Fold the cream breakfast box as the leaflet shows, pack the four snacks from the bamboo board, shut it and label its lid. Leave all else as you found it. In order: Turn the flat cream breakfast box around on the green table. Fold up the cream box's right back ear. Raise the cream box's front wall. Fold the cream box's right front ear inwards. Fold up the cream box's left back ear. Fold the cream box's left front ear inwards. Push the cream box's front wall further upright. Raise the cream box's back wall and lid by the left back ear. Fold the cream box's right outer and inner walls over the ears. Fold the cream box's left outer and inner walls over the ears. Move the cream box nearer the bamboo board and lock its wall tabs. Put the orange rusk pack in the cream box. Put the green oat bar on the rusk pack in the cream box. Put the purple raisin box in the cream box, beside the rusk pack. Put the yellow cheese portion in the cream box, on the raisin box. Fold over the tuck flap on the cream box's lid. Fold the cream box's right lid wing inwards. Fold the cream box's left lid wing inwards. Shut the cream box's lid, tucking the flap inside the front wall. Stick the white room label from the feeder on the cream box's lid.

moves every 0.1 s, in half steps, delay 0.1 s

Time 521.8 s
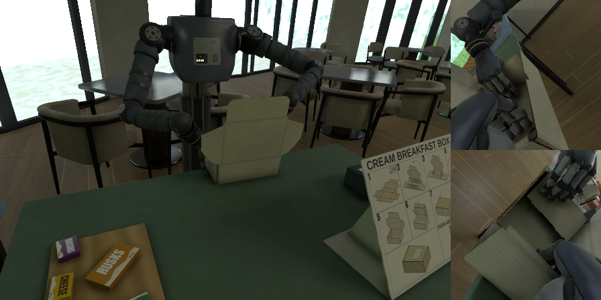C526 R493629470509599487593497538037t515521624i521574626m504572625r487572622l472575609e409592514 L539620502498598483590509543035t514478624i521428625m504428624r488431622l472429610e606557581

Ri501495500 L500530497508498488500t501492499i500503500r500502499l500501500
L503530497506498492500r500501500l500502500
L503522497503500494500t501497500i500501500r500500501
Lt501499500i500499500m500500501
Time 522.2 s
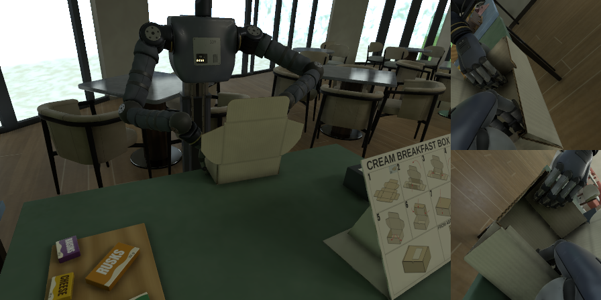C526 R493629470509599487593497538037t515521624i521574626m504572625r487572622l472575609e409592514 L540625502505599486590502544030t515475624i521431625m504430624r488431621l472430610e605558579

Ri501494499 Lt501501500i500498500
Li500499500l500502500
Ri501493499 Lr500501499
Lt500496500i500506500m500506500r500505500
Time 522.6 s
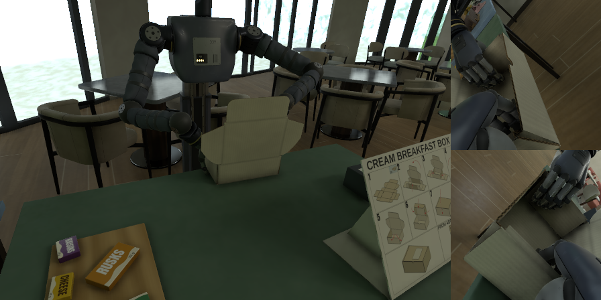C526 R493629470509599487593497538037t515521624i521574625m504572625r487572622l472575609e409592514 L540625502506599486590501543032t515476624i521429625m504429625r488431622l472431610e605558579

Lt502482499i501510499m500512497r499510500
Ri501492499 Lt501483500i501515496m500514494
Ri501492499 Lt500481499i500515495
Ri501492500 Lt501475495i499515494m500505497r500504499
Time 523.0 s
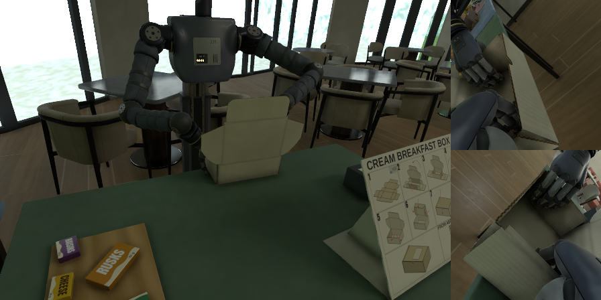C526 R493629470509599487593497538037t515521624i521573625m504572625r487572622l472575609e410592514 L540625503506599486590501543016t515471626i522441623m504440622r487438623l472432610e605558579

Lt502469490i499514493m500502499r500504499
Lt502469490i499514493m500501500r500505499
Li499514493m500504498r500505500
hold
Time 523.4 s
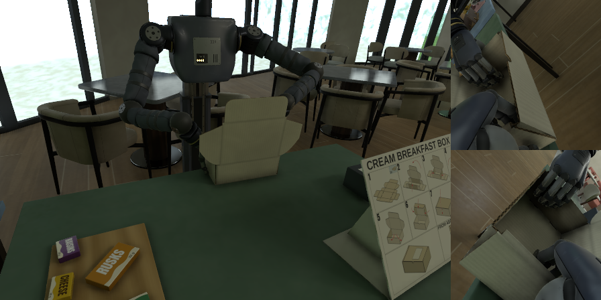C526 R493629470508599487593497538034t515521624i521568625m504572625r487572622l472575609e410592514 L540625503506599486590500543005t515463625i521446621m504442621r486441622l472432610e605558579

Ri501499501 Lm500505497
Ri501500501
L495502494i499512494
Ri501501501
Ri501502501 L495504494
L495508494m500503499
Ri501503501 L495516494
Ri501503501 L496522496501500501500
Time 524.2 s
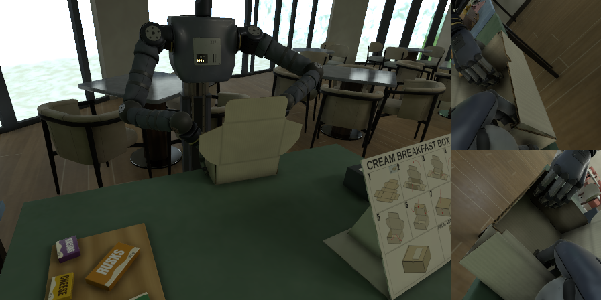C526 R493629470508599487593497537035t515521624i521569625m504572625r487572622l472575609e409591514 L540626503506599486590500543004t515464626i522447621m504443620r486442623l472433610e605558579

Ri501504501 L496528496
L496534496
L497536497
Ri501504501 L497534497
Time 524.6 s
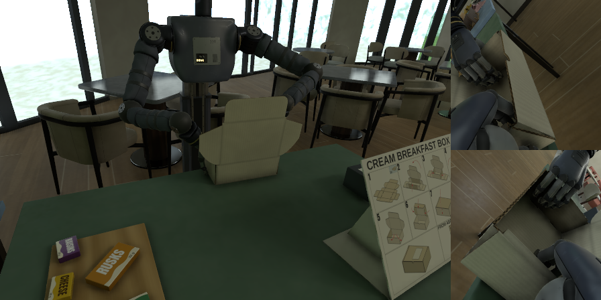C526 R493629470508599487593498537035t515521624i521570625m504572625r487572622l472575609e409591514 L540627502506599486590501544004t513465626i522448619m503444619r486443623l472433610e604559579

hold
Ri501505502
hold
Ri502505502 Lt503479494i499508497
Lt501492498i499503499m500501500r500501500
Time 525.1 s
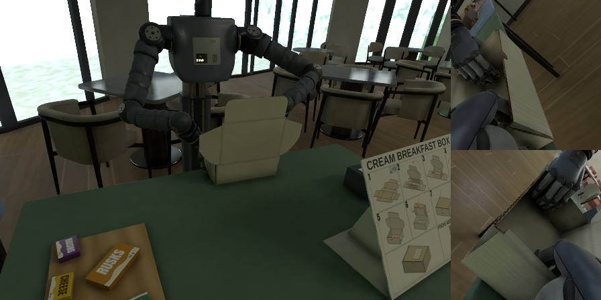C526 R493629470508599487593498537035t515521624i521571625m504572625r487572622l472575609e409591514 L540628502506599486590501544004t512465626i522448619m504445619r486443623l472433610e604559578

Ri502506501 Lt500501500i500499500m500499500r500499500l500499500
Lt501502500i500498500m500498500r500498500l500498500
L500512497t501502499i501497500m500496500r500496500l500496500
Lt501504500i501496501m500495501r500495500l500495500
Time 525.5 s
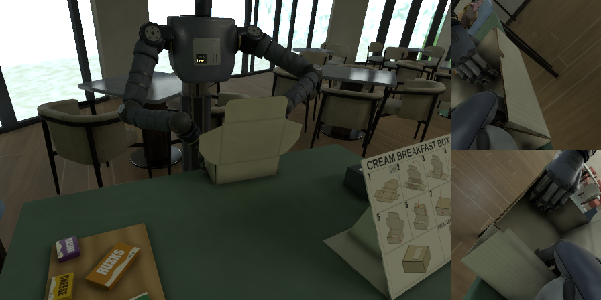C526 R492629470508599487593497537036t515521624i521572625m504572625r487572622l472575609e409591514 L540629502506599486590500544008t511468626i523446619m503443619r486441623l472431610e604560578

Ri502506501 Lt503512499i501486504m500490503r500489499l501494500
Ri502506502 Lt504512499i499485505m500491504r501491499l501498500
Lt505512499m500494504r501494499l501502500
Ri501506502 Lt504507499i499487504
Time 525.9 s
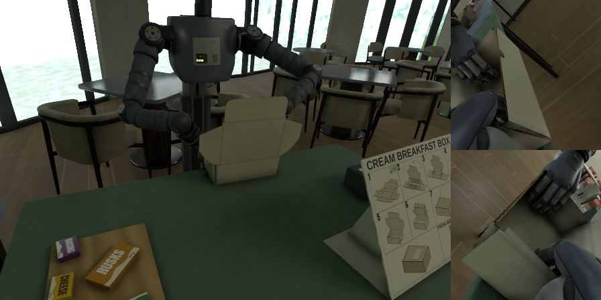C526 R493629470508599487593497537036t515521624i521571625m504572625r487572622l472575609e409591514 L539630502506599487590501543027t515478624i522439621m503433623r487431622l472427610e604560578

Lt502501500i499484505
L502508496t500496501i498482505m501500501
Ri501507501 L502504496t499495501i498481505r500501500
Ri501508501 L500498494i499480503
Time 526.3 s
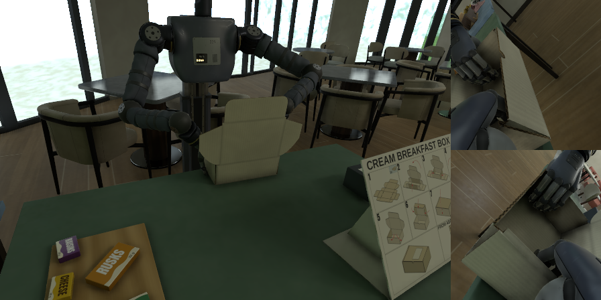C526 R493629470508599487593497538036t515521624i521571625m504572625r487572622l472575609e409591514 L540629503505599486590501543030t516477625i520432625m504432625r487431622l472429610e604560579

L500492494499500499500i500483502
L502482496i500490500
Ri501508502 L504472496i501507499
L503480497i501515499
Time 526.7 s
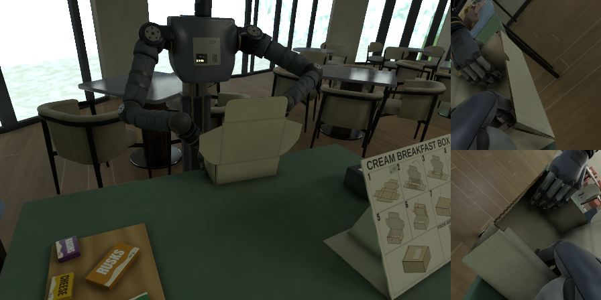C526 R492629470508599487593497538036t515521624i521572625m504572625r487572622l472575609e409591514 L540625502506599486590501543036t515475625i520417627m504432625r487431622l472429610e605558579

L502494496500500500500i501514499
hold
hold
R496508501500506506500 L505484485497504500500
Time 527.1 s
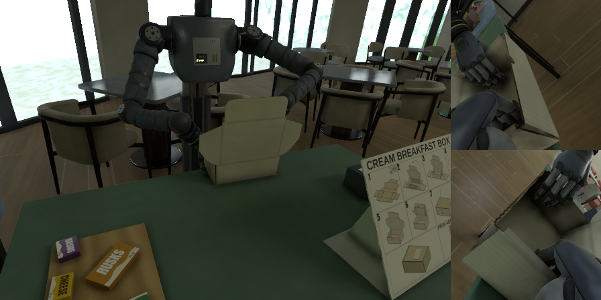C526 R492629470508599487593497538036t515521624i521572625m504572625r487572622l472575609e409591514 L540624502506599485590501543029t515475625i521431626m504432625r487431622l472429610e605558579

R496488501500510506500i502508502 L510464475496508498500i500501500
R499466501498510504500 L511448474494510497500
R497444503496506501500i500498499 L509442481492508497500
R494436511494504500500i499494498 L508444488492504497500
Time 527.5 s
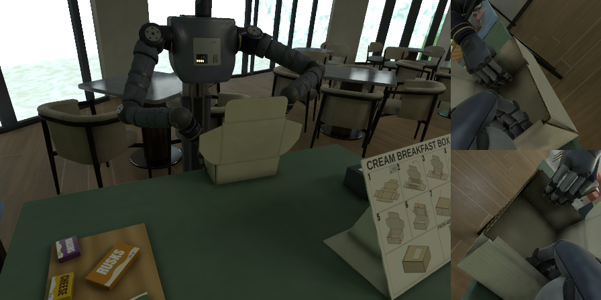C526 R492622470505599486595500532039t515521624i523579627m504572625r487572622l472575609e407591513 L542614497507598481593501538028t515475625i521432626m504432625r487431622l472429610e606554578

R491436519493502498500i498494498 L503450492492502497500
R484436530489502497500 L502472496
R480442537487500495500 L501492499
R486464526492500497500
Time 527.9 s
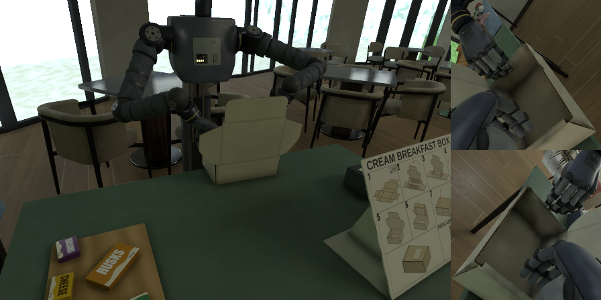C526 R489609475507597478595500531037t515521624i521573625m504572625r487572622l472575609e401589514 L543607496508597477593501537028t515475625i521432626m504432625r487431622l472429610e607552578

R495488510
R500500500500500500500 L500502500
hold
R500502500
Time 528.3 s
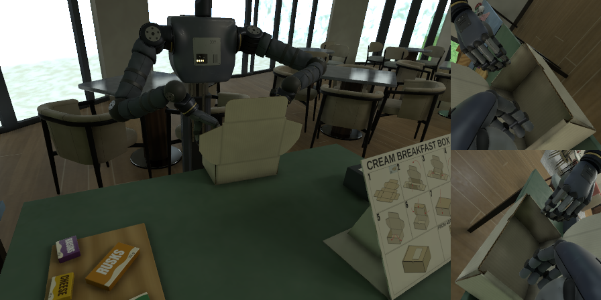C526 R488607476508597477595500531036t515521624i521573625m504572625r487572622l472575609e400589515 L543607496508597477593501537028t515475625i521432626m504432625r487431622l472429610e607552578

hold
L499500501
R500500503 L498498504
hold
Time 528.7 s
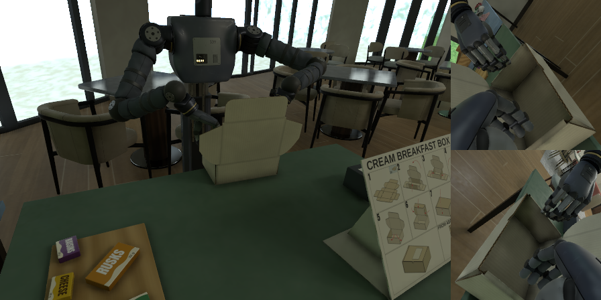C526 R488607477508597477595499531036t515521624i521573625m504572625r487572622l472575609e400589515 L543607496508597477593501537028t515475625i521432626m504432625r487431622l472429610e607552578

L499500501
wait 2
Li500499500
Lt499504501i501493502m500497501r500501499
Lt499516502i501482502m500486502r501514492l501505499
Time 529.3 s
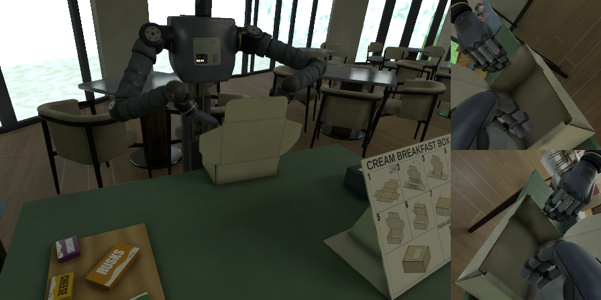C526 R488607477508597477595499531036t515521624i521573625m504572625r487572622l472575609e400589515 L543607496508597477593501537029t515475625i521431626m504432625r487432622l472429610e607552578

Lt500528500i502470500m501473502r502528472l505522487
Lt500531497i502471497m502468499r502525457l507533466
Lt501523496i502481496m502475497r502513456l505524456
Lm501487498r500502473l501509465
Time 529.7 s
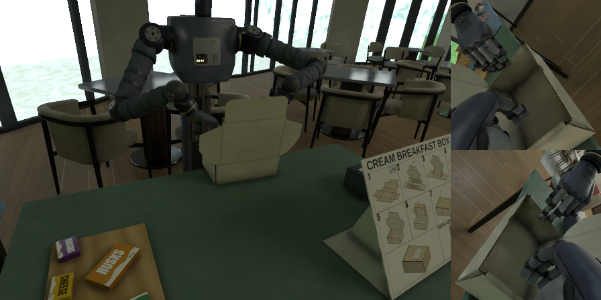C526 R488607477508597477595499531036t515521624i521573625m504572625r487572622l472575609e400589515 L543607496508597477593501537089t515505625i523399626m506402627r489460585l478459587e607552578

Lm500495499r500500489l500500485
Lt500501500r500499497
Ll501500498
Lr500499499l500499497
Rt500499501i500502501m500501501 Lr500500499l501500498
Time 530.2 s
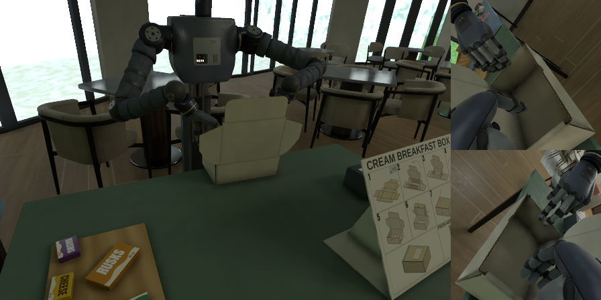C526 R488607477508597477595499531036t515521624i521573625m504572625r487572622l472575609e400589515 L543607496508597477593501537096t515512623i524399626m506394625r490459567l479461561e607552578

Rt499490502i501512503m500508502r501492496l501497500 Ll500500499
Rt500479502i502522502m501519502r501477483l503482494
Rt500472499i502524499m502528500r502469462l506467477
Rt500477496i502521496m502526498r502478455l505469460
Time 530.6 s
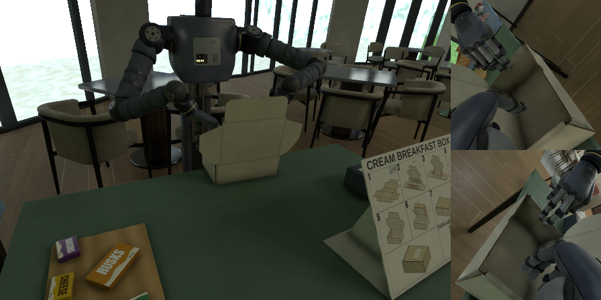C526 R488607477508597477595499531076t515501626i522594627m505590627r488549603l476555602e400589515 L543607496508597477593501537096t515512623i524399626m506394625r490460566l478461560e607552578

Rt500486497r502490467l502484459
hold
Rr500500496l500500490
Rr500501495l501500497
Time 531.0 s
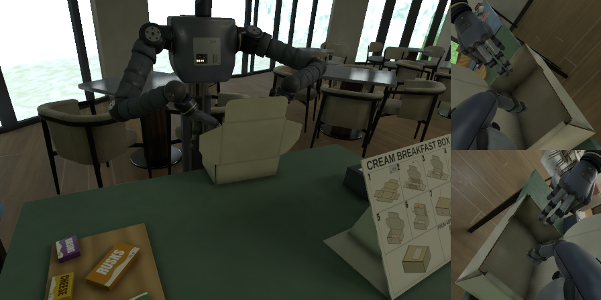C526 R488607477508597477595499531096t515488623i523606624m506606625r490539571l478539561e400589515 L543607496508597477593501537096t515512623i524399626m506394625r490460566l478461560e607552578

hold
Rr500500498
Rr500500499
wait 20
R500510500t500510501i500491501m500494500 L500508500499500501500t500490501i500502499m500506500
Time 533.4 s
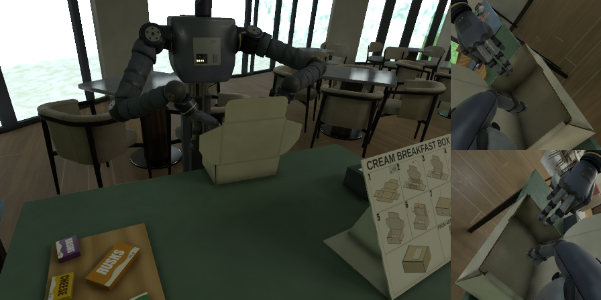C526 R488607477508597477595499531096t515487623i523606624m506606625r490540567l479539560e400589515 L543607496508597477593501537096t515512623i524398626m506394625r490460566l478461560e607552578

R499518499500500497500 L500516500
R499522499502498496500t500509501i500492501m500494500 L501522501500500503500i500503500m500506500
R499522499t500507500i500494500m500494500 L500520500t500494500i500505500m500506500e500502500
R499522499500500497500t500507500i500494500m500494500 L500520500497502503500t500493500i500506500m500506500
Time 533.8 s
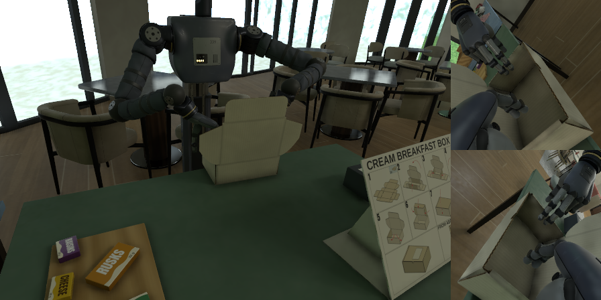C526 R488611477510597478595498531086t515498624i523597625m506600625r490540567l479539560e399590517 L543610496506597477593503537087t515502624i524401625m506400625r490460566l478461560e607553579

R500522500500500497500t500506500m500494500 L501520499497502503500t500493500i500505500m500505500
R500520500500500497500t500507500i500495500m500495500 L501522499500500503500t500493500i500505500m500505500
R500520500t500507500i500494500m500495500 L500520500500500503500t500493500i500505500m500505500
R499518499501500499500m500495500 L500518500t500494500i500505500m500505500
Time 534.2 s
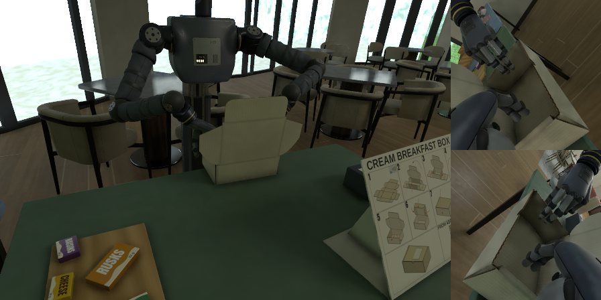C526 R488615477512597478595496531070t515506624i523590625m506592625r490540567l479539560e398592519 L543615496504597476593505536071t515494624i523408625m506407625r490460566l478461560e606555579

R499516499501498499500t500505500i500495500m500495500 L500514500499500501500t500495500i500505500m500505500
R500512500t500505500i500495500m500495500 L499512501t500495500i500505500m500505500
R501510501500500497500i500495500m500495500 L500510500i500505500m500505500
R500508500t500504500i500495500m500495500 L500508500t500496500i500505500m500505500
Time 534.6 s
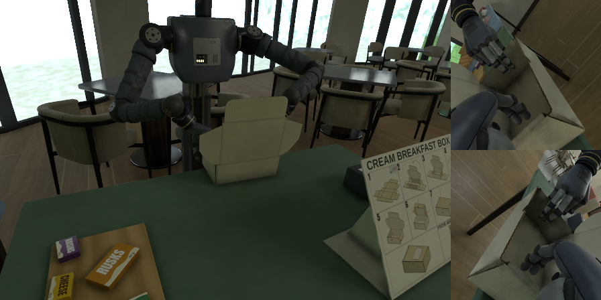C526 R488618476513597479595495532057t515512624i523583625m506586625r490540567l479539560e398592520 L543618496504597475593506536058t515487624i523415625m506413625r490460566l478461560e606556580

R500506500500500500500t500504500i500495500m500495500 L500506500t500497500i500505500m500505500
R500506500i500495500m500495500 L500506500t500497500i500505500m500505500
Rt500503500i500495500m500495500 Lt500497500i500505500m500505500
R500504500t500503500i500495500m500495500 L500504500t500497500i500505500m500505500
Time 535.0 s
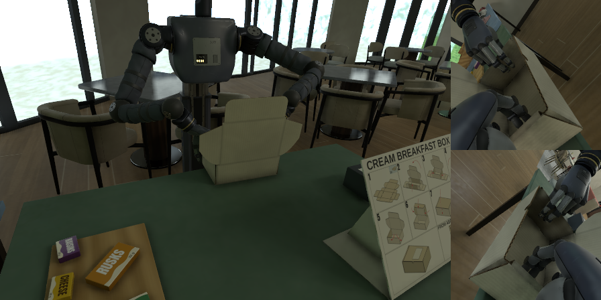C526 R488620476513597479595494532047t515516624i523577625m506580625r490540567l479539560e398592520 L543619496504597475593506536048t515484624i523421625m506420625r490460566l478461560e606557579

Rt500503500i500495500m500495500 Lt500497500i500505500m500505500
Rt500503500i500495500m500495500 Lt500497500i500505500m500505500
Rt500503500i500496500m500495500 Lt500497500i500505500m501505500
Rt500503500i500496500m500496500 Lt500497500i500505500m501505500
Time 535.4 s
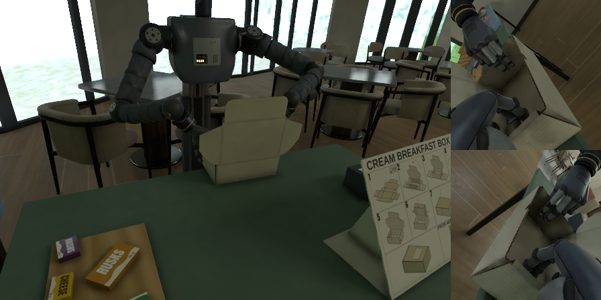C526 R488620476513597479595494532037t515520624i523571625m506574625r490540566l479539560e398592520 L543620496504597475593506536039t515480624i523427625m506426625r490460566l478461560e606557579

Rt500503500i500496500m500496500 Lt500497500i500505500m500505500
Rt500503500i500496500m500496500 Lt500497500i500505500m500505500
Rt500504500i500495500m500496500 Lt500497500i500505500m500505500
Rt500504500i500495500m500496500 Lt500496500i500505500m500505500
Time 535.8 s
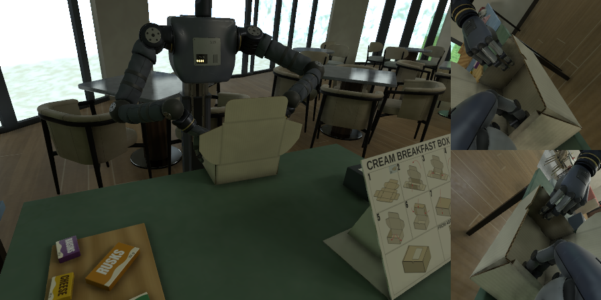C526 R488620476513597479595494532029t515523624i523566625m506569625r490540566l479539560e398592520 L543620496504597475593506536029t515477624i523433625m506432625r490460566l478461560e606557579

Rt500504500i500495500m500496500 Li500505500m500505500
Rt500504500i500495500m500496500 Lt500496500i500505500m500505500
Rt500504500i500495500m500496500 Lt500496500i500505500m500505500
Rt500504500i500495500m500496500 Lt500496500i500505500m500505500
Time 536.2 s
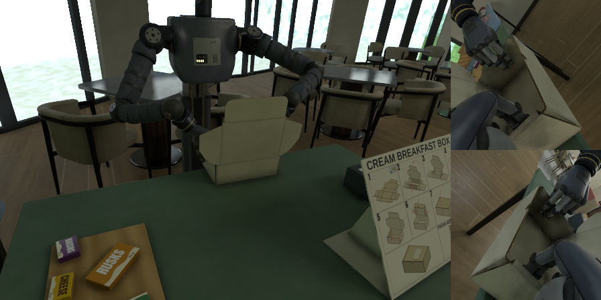C526 R488620476513597479595494532019t515528624i523560625m506564625r490540566l479539560e398592520 L543620496504597475593506536019t516473624i523439626m506438625r490460566l478461560e606557579

Rt500504500i500495500m500496500 Lt499496500i500505500m500505500
Rt500504500i500495500m500495500 Lt499496500i500506500m500505500
Rt500504500i500494500m500495500 Lt500496500i500506500m500505500
Rt500504500i500500499m500495500 Lt500496500i500500499m500500499
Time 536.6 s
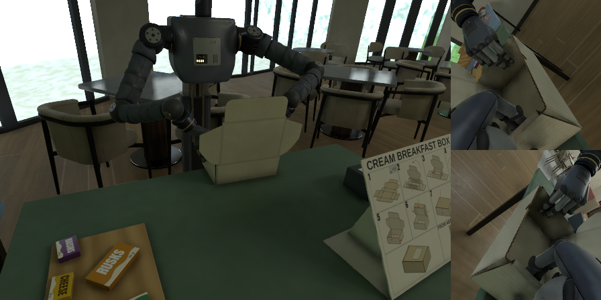C526 R488620476513597479595494532009t515532624i524555626m506558625r490540566l479539560e398592520 L543620496504597475593506536009t515468624i524444626m507443626r490460566l478461560e606557579

Rt500499500i500500499m500495500 Lt500495500m500499499
Rm500495500 Lt501492498i499507498m499505498l500500499
Rt500510497i499492498m500497498r500500499l500500499 Lt502482493i497515495m499512495r500500497l501500498
Rt502522493i497487496m499492495r500500497l500500497 Lt503473488i495520493m499517492l501500497
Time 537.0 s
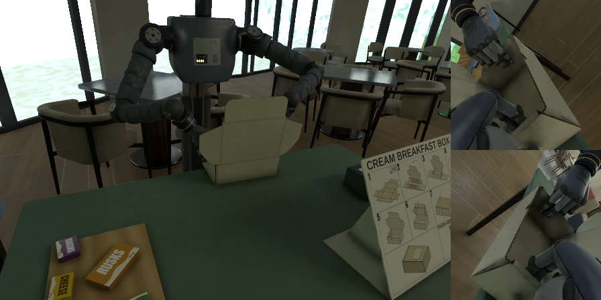C526 R488620476513597479595494532008t515532624i524555626m506554626r490540566l479539560e398592520 L543620496504597475593506536005t515465624i524445626m506444625r490460566l478461559e606557579

Rt503531487i496483493m499487492l501500497 Lt503472487i495519492m499516492r500500497
Ri495483492m499486492r500500497 L500500500t504471487r500500497l501499497
Ri495482492r500500497l501501497 Lr500500497
Rr500500497 Ll501499498
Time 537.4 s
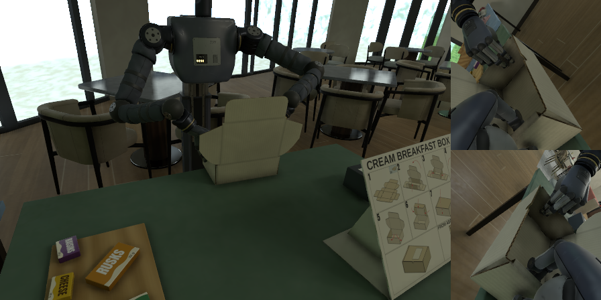C526 R488620476513597479595494532004t514536624i519554626m506555625r490540563l479539557e398592521 L543620496504597475593506536003t514465624i520447626m508446625r490460562l479461556e606557579

Rt505529487i500481492r500500497l500500498 Lr500500497l500500498
R499496501i495482492r500500497l500500498 L500496500
R499488501 L500486500r500499497l500500498
R499474499r500501497l500501498 L500474500
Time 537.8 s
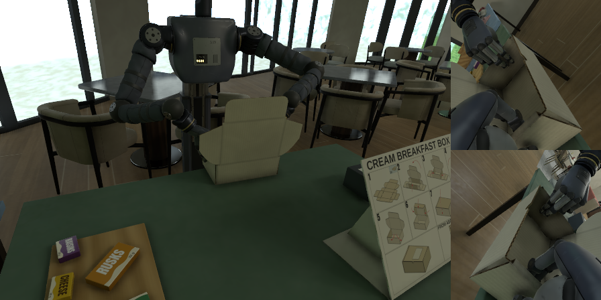C526 R488620477513597479595494532003t514536624i520554626m506554625r490540559l479540554e398592520 L543619496504597475593506536003t514465624i520447626m508446625r490460559l479460553e606556579

R499462499i501481491l500501498 L501464501
R500454500 L501456501r500499499l500499499
R500450500 L501448501
R500446500i497482492r499501499l500501499 L500444500
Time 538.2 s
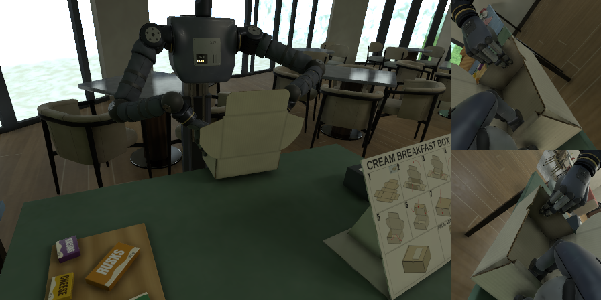C526 R488612476513597479595494532003t515535624i523553626m506554625r490541557l479541552e398590517 L543611496503597475593506536003t514465624i520447626m508446625r490459557l479460552e607553580

R500442500e509488481 L500442500m497515492r499499499l500499499
R499448501e509490483 L501448501
R499472501t502529487m499487493r500502499 L503472500
hold
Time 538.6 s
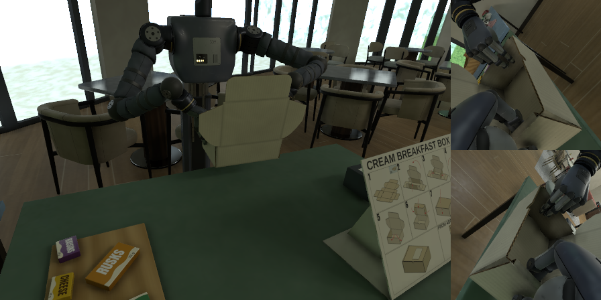C526 R488601477513597479595494532003t517535624i526553626m506554625r490541556l478542551e400588513 L542600496503597475593506536003t513465624i520447626m504446625r490458556l478458551e608549580

R499500499 L501500499m501514492r500499499
L500500500500500500500
B500500498
B501500490
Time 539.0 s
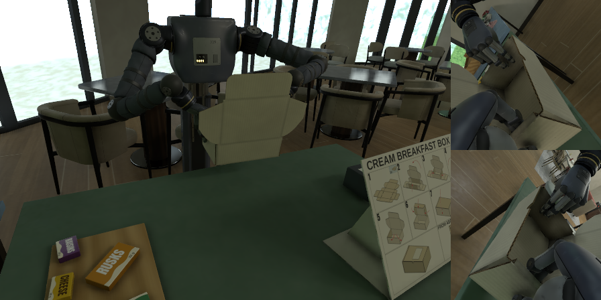C526 R488600476513597479595494532003t517535624i526553626m505554625r490543556l478542551e400588513 L542600496503597475593506536003t514465624i520447626m507446625r490457556l478458551e608549580

Lt504471486m498515491 B501500476
B502500461
R494502497 L497500497 B502500448
L497500497t505471487m503512494 B503500439
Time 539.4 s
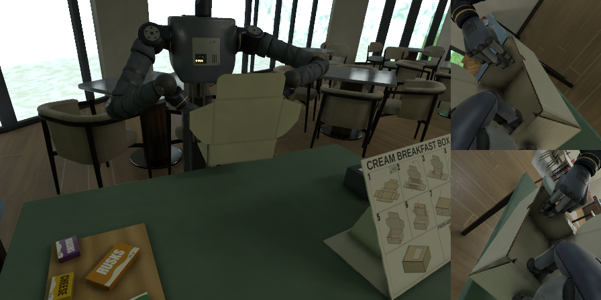C526 R479600475511597478597494524003t517535624i526553626m505554625r490543556l478542551e392588521 L534600490501597475596506528003t512465624i520447626m501446625r490457556l478458551e606549565

L499500499500500500500 B504500432
Rt501529487i493481491m500488494 B504500427
Lm501513493 B504500425
L500500500 B504500426
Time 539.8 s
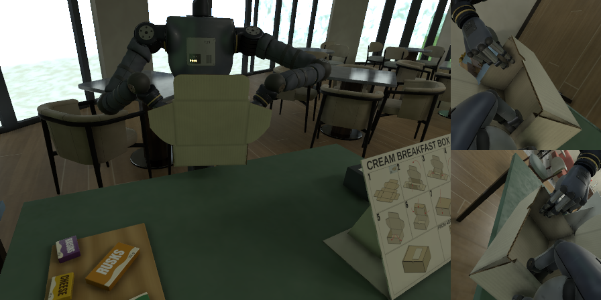C526 R453600475506597476600494503003t516535624i524553626m505554625r490543556l478542551e378588538 L511600478496597475600506507003t513465624i520447626m505446625r490457556l478458551e596550536

R497500503 B504500430
B503500437
B502500446
Lt504471487m500514492 B502500458
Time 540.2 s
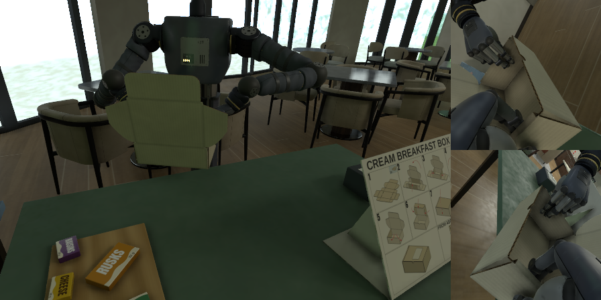C526 R429601480502597475598494483003t516535624i523554626m506554625r490543556l478542551e368588556 L486600471491597477599506487003t513465624i520447626m505446625r490457556l478458551e582550512

R503498500 L504498502 B502500471
B501500485
R503500497 L506500500i499516493m496516491 B504500496
B513500501
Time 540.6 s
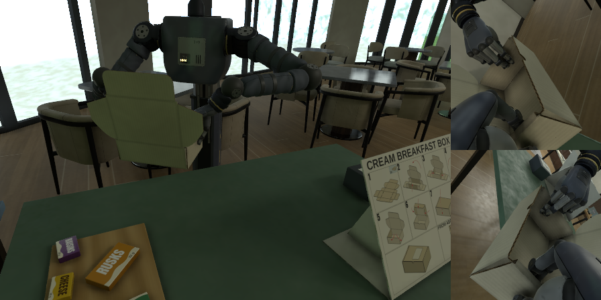C526 R421601483500597475597494476003t515535624i523553626m506554625r490543556l478542551e366588561 L477600470489597477598506480003t514465624i520447626m509447625r490457556l478458551e578550505

B526500502
R497502494 Li500518492m500513493 B538500502
Rt501529487m500488494 B549500502
Li499517493m502512494 B557500502
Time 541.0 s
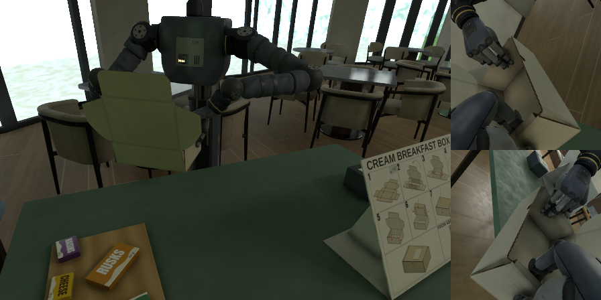C526 R419600471500597475597494477003t515535624i523553626m506554625r490543556l478542551e363588545 L475600458489597477598506480003t513465624i523448626m503447625r490457556l478458551e575549491

Li497511495m503511494 B561500503
L501500499t501470486i495509496 B563500503
Lt499470486m499514492 B563500503
Lt499471487i495512496 B560500503
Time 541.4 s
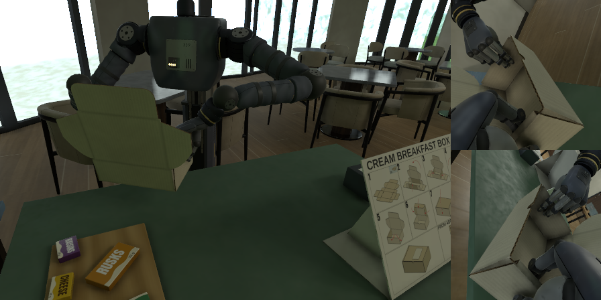C526 R414600444500597475597494477003t515535624i523553626m508554625r490543556l478542551e357588519 L470600432489597477598506481003t516465624i526447626m507446625r490457556l478458551e569549466

Li496514495 B554500503
Li496514494m502513493 B545500502
B534500502
B521500501
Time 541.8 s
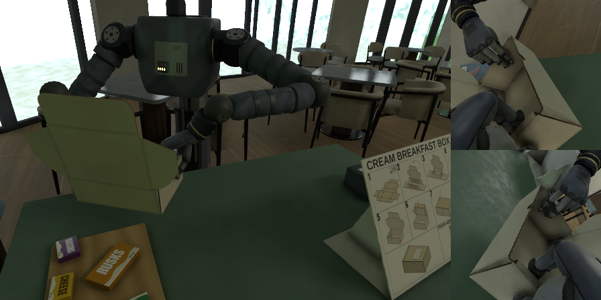C526 R410601422500597475597494478003t516535624i523553626m508554625r490543556l478542551e353588498 L466600410489597478598506482003t515465624i525447626m506446625r490457556l478458551e566550447

Lm497515491 B509500501
B501500506
B499500516
B499500529
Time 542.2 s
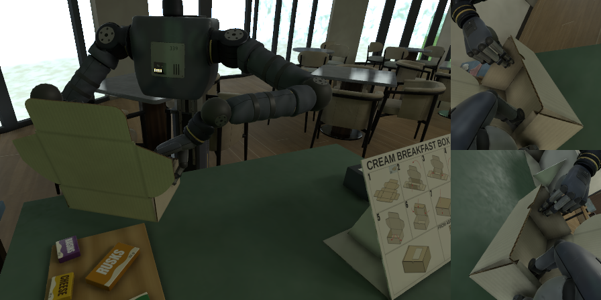C526 R410600418501597475598494479003t516535624i523553626m508554625r490543556l478542551e353588494 L467600408490597477598506483003t516465624i525447626m508446625r490457556l478458551e567549447

B500500541
R503502497 L504502499 B500500551
B500500559
R501498501 L503498503 B499500566
